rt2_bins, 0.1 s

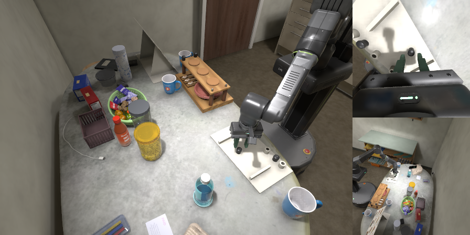R 641 218 65, 0 0 -100, 90 -43 0, 33. Base. Camera 1053 553 748, -25 -64 -73, -91 41 -5

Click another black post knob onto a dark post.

0 128 128 121 128 128 128 179 128 128 128
